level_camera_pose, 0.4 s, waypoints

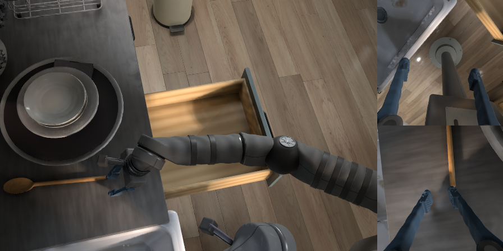R -135 1143 308, -45 89 -9, -21 -1 98, 34. L 165 881 69, 0 100 0, 69 0 72, 124. Camera 2071, 7 91 40, 100 -7 0
R466786327455589491479499598034 L541720267500600500569500572124

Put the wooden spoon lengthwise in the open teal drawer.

R455784333432573492487500599034
